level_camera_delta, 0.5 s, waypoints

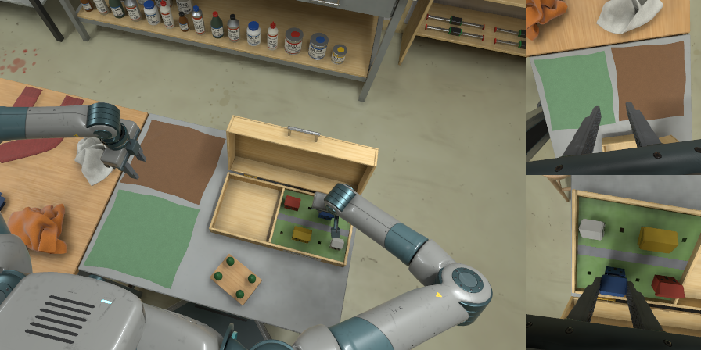R 219 1169 383, 5 98 21, -97 0 26, 47. L -374 1011 470, 0 100 0, 25 0 97, 49. Base. Camera 1265, 0 92 40, 100 0 0

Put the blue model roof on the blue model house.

R500507505500500500495 L499500500501500499500 B500500500
